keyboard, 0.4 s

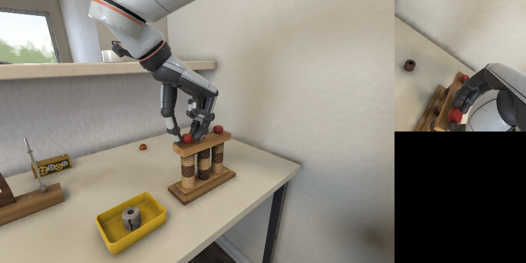R -27 180 452, 0 100 -1, 81 0 59, 30, tips 21 38 177, 34 91 178, 9 89 178, -14 60 80, -31 59 73. Base. Camera 360, 0 36 93, 100 1 0

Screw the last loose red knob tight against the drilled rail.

> w1 q44 z4 thumb 0 2 0 middle 0 1 0 ring 0 -1 6 little 0 -2 6
